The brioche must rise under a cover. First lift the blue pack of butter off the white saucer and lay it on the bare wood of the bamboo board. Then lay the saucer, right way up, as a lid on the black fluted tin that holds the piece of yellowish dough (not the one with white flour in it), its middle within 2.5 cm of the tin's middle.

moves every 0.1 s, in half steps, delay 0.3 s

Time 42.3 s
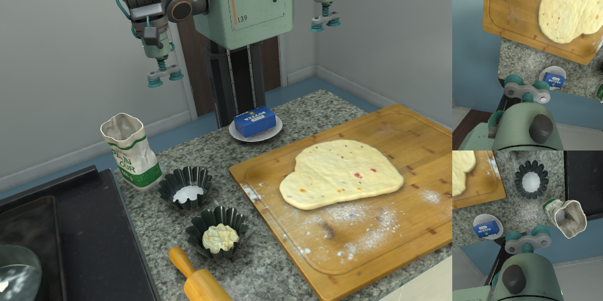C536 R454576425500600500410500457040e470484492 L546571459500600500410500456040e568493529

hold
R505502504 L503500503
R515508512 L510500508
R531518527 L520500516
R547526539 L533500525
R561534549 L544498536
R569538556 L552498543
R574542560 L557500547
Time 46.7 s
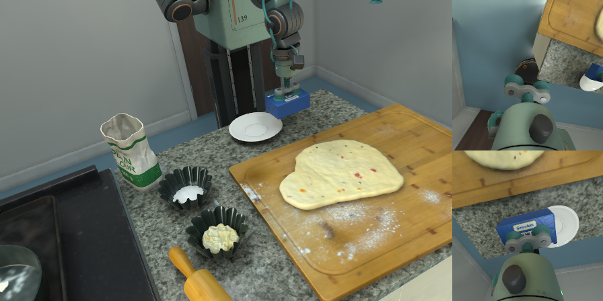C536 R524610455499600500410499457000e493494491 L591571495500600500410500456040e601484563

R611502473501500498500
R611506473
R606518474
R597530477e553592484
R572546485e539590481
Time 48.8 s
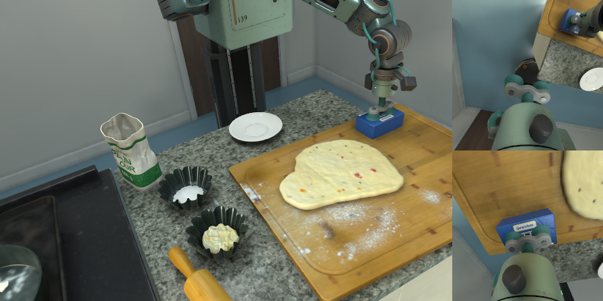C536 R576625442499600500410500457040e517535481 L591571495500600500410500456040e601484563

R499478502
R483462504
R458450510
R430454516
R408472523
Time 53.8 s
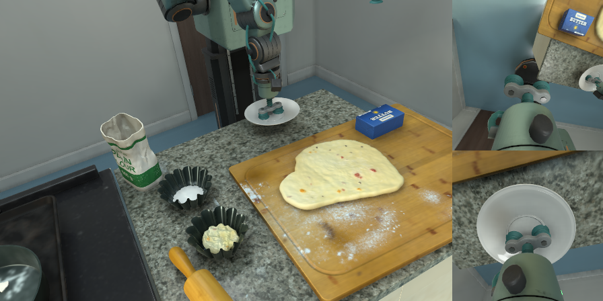C536 R510625462502600497410500457000e479503472 L591571495500600500410500456040e601484563

R463484400
R462494398
R462498398
R463498400
R463498400
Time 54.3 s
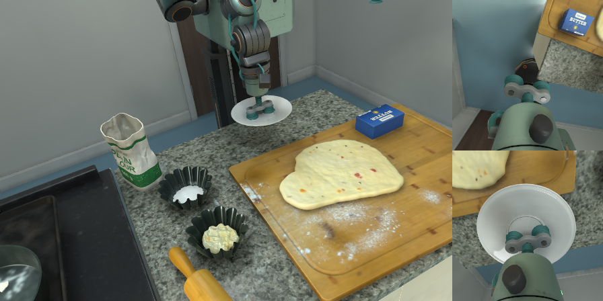C536 R501614440501600497410500457000e467497473 L591571495500600500410500456040e601484563

R462498398
R462498398
R463498400
R463498400
R463500400
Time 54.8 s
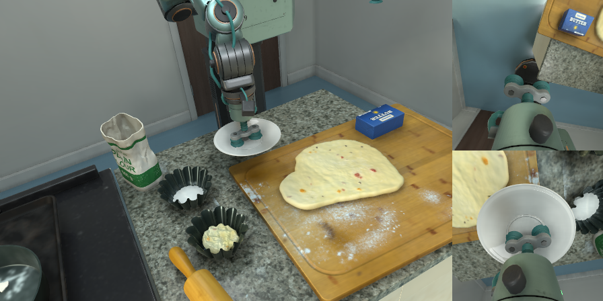C536 R491614413501600498410500457000e463505465 L591571495500600500410500456040e601484563

R463500400
R464502399
R464508399
R465516406
R471530425
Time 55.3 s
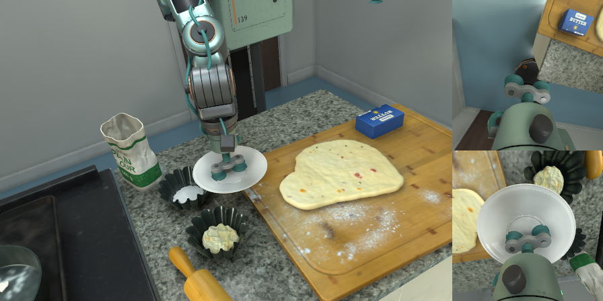C536 R481614386501600498410500457000e462519456 L591571495500600500410500456040e601484563

R480540445
R490538470
R495530490
R501516498498498499500
hold
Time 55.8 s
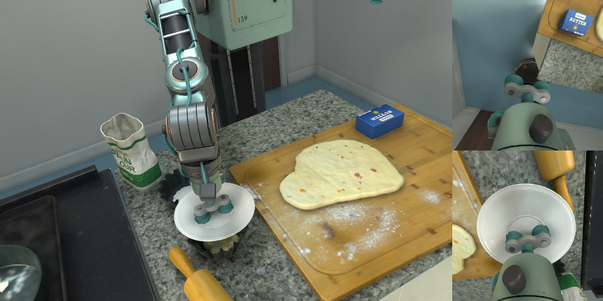C536 R473620366501600497410500457000e463545447 L591571495500600500410500456040e601484563

hold
hold
R500500500
R500504500
R499508502
R500510500
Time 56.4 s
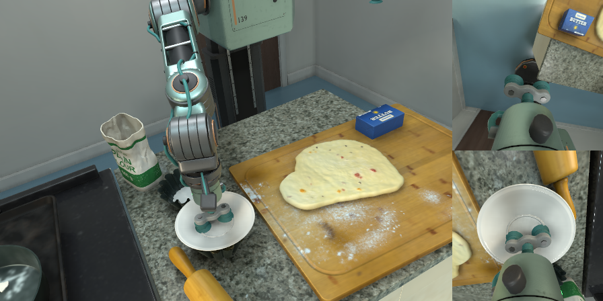C536 R473624366501600497410500457000e462550446 L591571495500600500410500456040e601484563

R500510500
R500510500
R500510500
R500510500
R500510500
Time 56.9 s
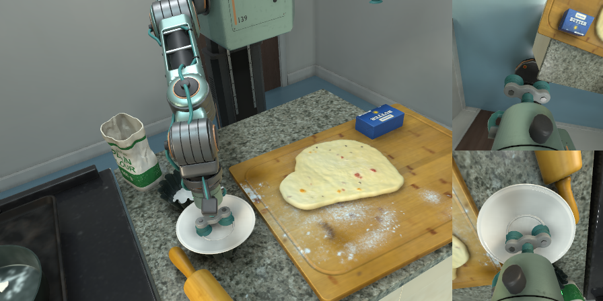C536 R473626366501600497410500457000e463552446 L591571495500600500410500456040e601484563

R499510502
R500498500
hold
hold
hold
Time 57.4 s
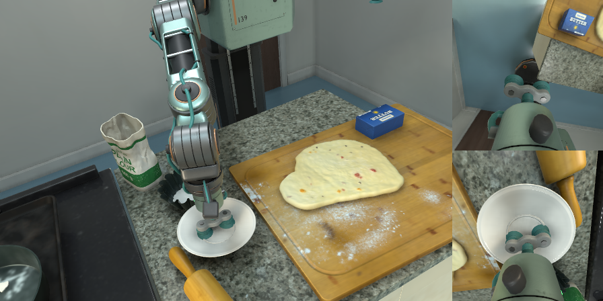C536 R473628366501600497410500457000e463554446 L591571495500600500410500456040e601484563

R499498502
hold
R500500500500500500530
hold
hold
hold
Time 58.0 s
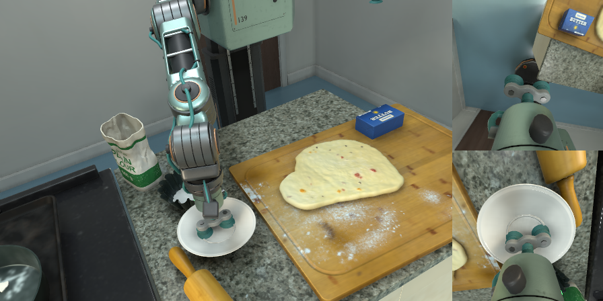C536 R473628366501600497410500457000e463554446 L591571495500600500410500456040e601484563

R499498502
R499488502
R499472502
R500448506
R497430518
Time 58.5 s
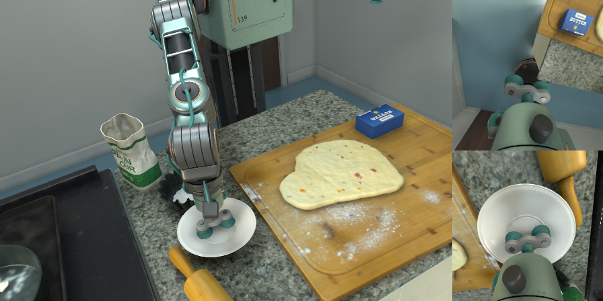C536 R473628366501600497410500457040e463553446 L591571495500600500410500456040e601484563

R495420535
R492422548
R493436553
R492454550
R495472536
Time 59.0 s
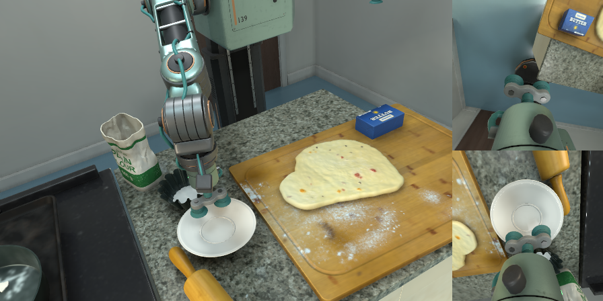C536 R473614370502600496410500457040e461537449 L591571495500600500410500456040e601484563

R496484522
hold
R499498502
hold
hold
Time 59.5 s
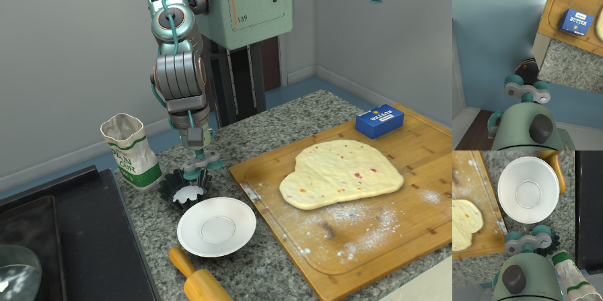C536 R471603380502600496410500456040e458518456 L591571495500600500410500456040e601484563

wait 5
R499500502
hold
hold
hold
hold
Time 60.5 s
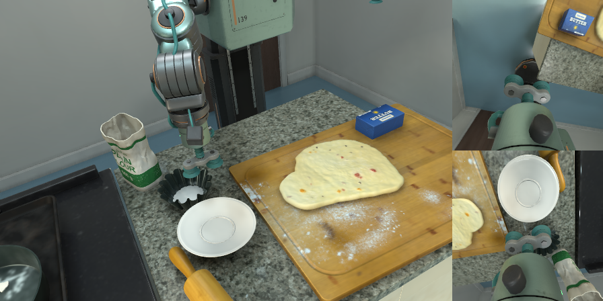C536 R471603381502600497410500456040e458518456 L591571495500600500410500456040e601484563

hold
hold
hold
hold
hold
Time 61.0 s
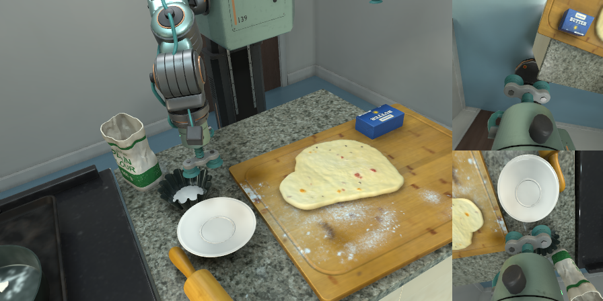C536 R471603381502600497410500456040e458518456 L591571495500600500410500456040e601484563

done
